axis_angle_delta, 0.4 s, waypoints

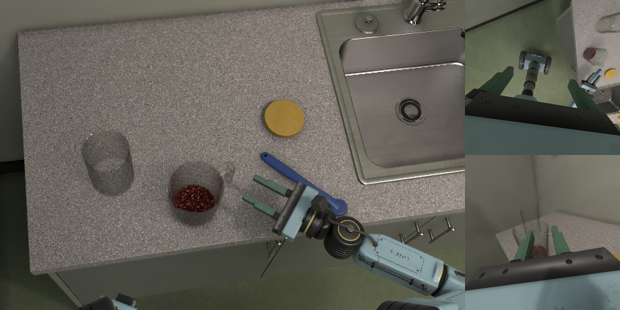R 327 -463 1092, 99 -15 -3, -15 -98 13, 35. L 420 -41 1467, 0 0 -100, 0 -100 0, 110. Camera 318 -11 2311, 6 -38 -92, -93 -35 9

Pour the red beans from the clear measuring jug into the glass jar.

right position: -1.6 -0.1 -4.6; rotation: 0.37 0.18 -0.91 16.1
left position: 0.0 0.0 0.0
